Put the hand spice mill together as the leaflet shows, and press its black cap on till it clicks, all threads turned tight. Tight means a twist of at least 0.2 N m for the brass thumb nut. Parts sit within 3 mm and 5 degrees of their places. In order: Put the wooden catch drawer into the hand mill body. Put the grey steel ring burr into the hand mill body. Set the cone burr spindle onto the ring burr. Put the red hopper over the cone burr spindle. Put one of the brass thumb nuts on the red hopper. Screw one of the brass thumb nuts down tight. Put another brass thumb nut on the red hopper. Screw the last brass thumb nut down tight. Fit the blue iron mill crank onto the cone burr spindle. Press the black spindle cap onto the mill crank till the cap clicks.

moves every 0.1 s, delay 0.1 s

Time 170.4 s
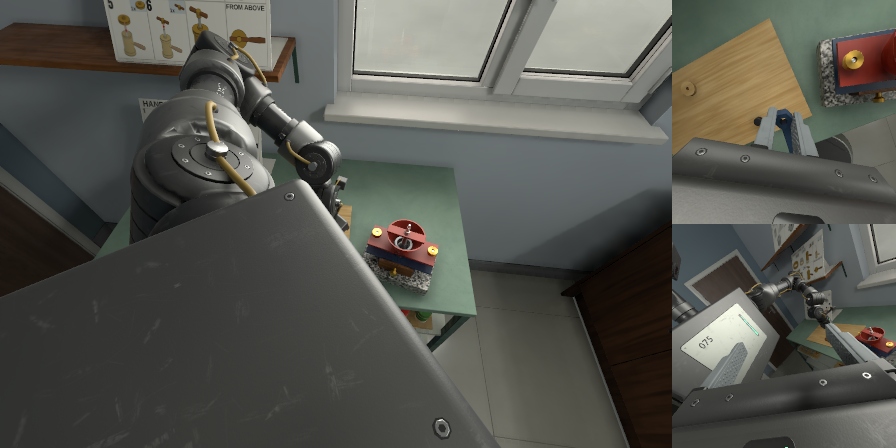C554 R578556251421507561559536573110e620595163 L498665366512594532577512437021e448566380 E560554

L535484500494473488500
L535484500494473488500
L534485500493472489500
L534485499492472490500
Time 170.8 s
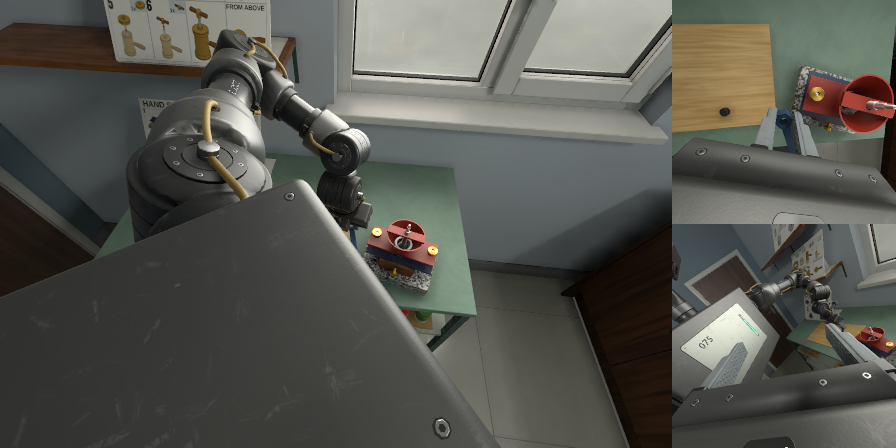C554 R578556251421507561559536573110e620595163 L511659366516594530595494469021e458566382 E560554

L534485499490472492500
L533486498489473495500e530491503
L532487497488473498500e531490503
L531488497487474500500e532487501
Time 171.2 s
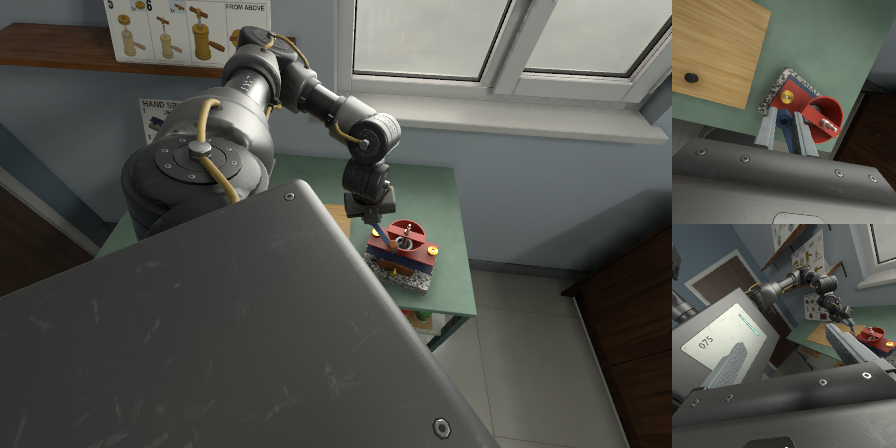C554 R578556251421507561559536573110e620595163 L525653366516596525598482507021e469564383 E560554

L531488497486474502500e534482500
L532489497486474504500e537480499
L532492497487476506500e540485496
L531497497489480506500e538490494
